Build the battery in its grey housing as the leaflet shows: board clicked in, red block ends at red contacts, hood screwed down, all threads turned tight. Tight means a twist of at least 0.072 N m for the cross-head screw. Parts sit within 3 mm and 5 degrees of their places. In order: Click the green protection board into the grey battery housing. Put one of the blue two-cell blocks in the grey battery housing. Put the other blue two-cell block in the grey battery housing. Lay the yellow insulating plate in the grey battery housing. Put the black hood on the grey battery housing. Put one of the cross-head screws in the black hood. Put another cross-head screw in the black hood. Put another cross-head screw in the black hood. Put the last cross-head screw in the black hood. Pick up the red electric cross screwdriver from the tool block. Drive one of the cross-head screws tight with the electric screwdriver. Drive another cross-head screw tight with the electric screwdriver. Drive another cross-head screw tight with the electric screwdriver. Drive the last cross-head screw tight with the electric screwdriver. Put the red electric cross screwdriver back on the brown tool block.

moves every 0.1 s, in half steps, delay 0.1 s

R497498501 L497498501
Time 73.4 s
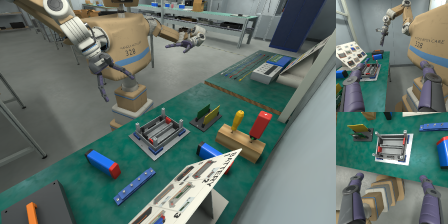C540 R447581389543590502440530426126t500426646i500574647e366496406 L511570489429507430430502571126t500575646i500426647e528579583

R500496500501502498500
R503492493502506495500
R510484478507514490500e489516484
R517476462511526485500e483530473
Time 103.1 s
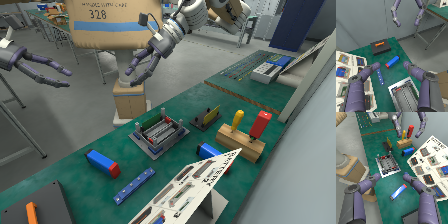C540 R426549346572564527535500406051t500466646i500533647e352504376 L474550348431565468458500591052t500535646i500466647e555518408

L549542502500462500500
L549542502499462502500
L549540502497462501500
L549542502498462499500e509544543
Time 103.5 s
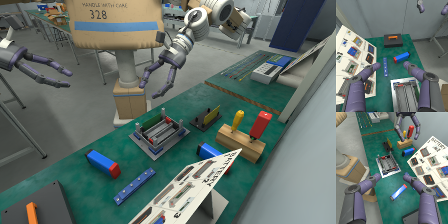C540 R426549346572564527535500406051t500466646i500533647e352504376 L486559347442564450434499575052t500535646i500466647e563525418

L548542501500462500500e493562541
L548542501500462500500e486564542
L549544502500462500500e487552540
L548542501498462499500
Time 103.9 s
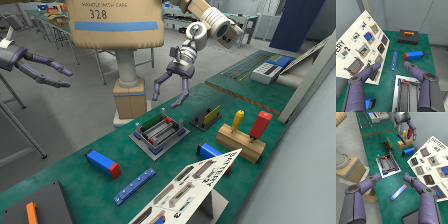C540 R426549346572564527535500406051t500466646i500533647e352504376 L497569347459564436416499554052t500535646i500466647e563536429

L548542499498462499500
L546542499498462499500
L546542499501460498500
L546540499500460500500e477542532
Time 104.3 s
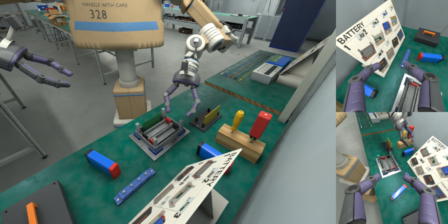C540 R426549346572564527535500406051t500466646i500533647e352504376 L509579346479564427404500528052t500535646i500466647e563543438

L546540499498462499500e463554538
L546542499499462497500e457554538
L546542499498462499500e464542528
L546542499498460499500e475524511
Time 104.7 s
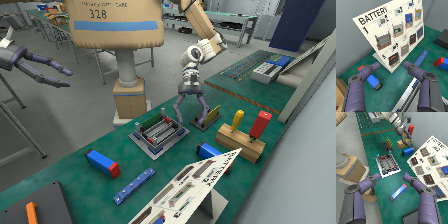C540 R426549346572564527535500406051t500466646i500533647e352504376 L520589345500565424400499499052t500535646i500466647e557553446

L546540499499460497500e485510494
L547542497499462497500
L547542497498462499500
L547540497498462499500
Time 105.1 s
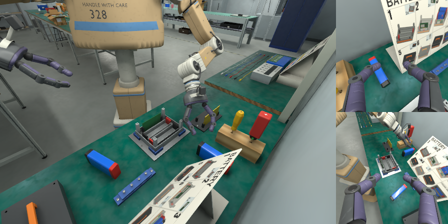C540 R426549346572564527535500406051t500466646i500533647e352504376 L532599345522565428405500470052t500535646i500466647e553556446

L544542495499462497500
L542542494499462497500
L540546494499462497500
L534550493498462499500
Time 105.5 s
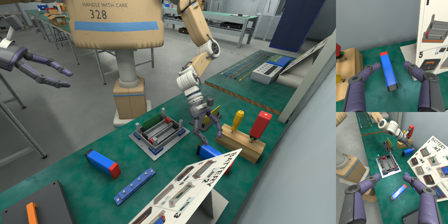C540 R426549346572564527535500406051t500466646i500533647e352504376 L542610344542565437417500444052t500535646i500466647e547558440

L525552493498464499500e442510453
L512540497499476497500
L503524499499488497500
L497512501
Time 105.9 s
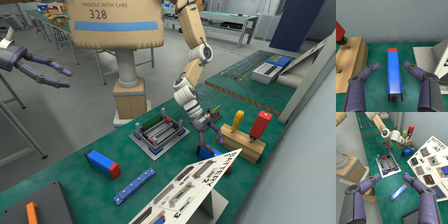C540 R426549346572564527535500406051t500466646i500533647e352504376 L548620344556564447431500428052t500535646i500466647e537560433

hold
hold
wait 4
L500496500
L501494498
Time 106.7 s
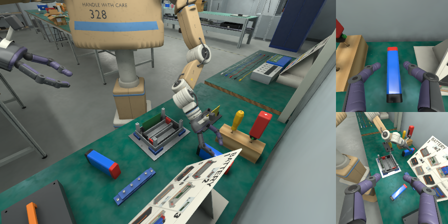C540 R426549346572564527535500406051t500466646i500533647e352504376 L547621343556564448432500427052t500535646i500466647e535561432

hold
L499496502
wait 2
L499500502
L498504504
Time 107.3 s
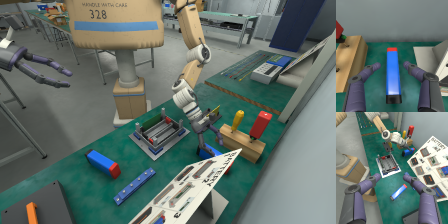C540 R426549346572564527535500406051t500466646i500533647e352504376 L547621343556564448432500427052t500535646i500466647e535561431

L498506504
L497506503
L497506503
L498508504
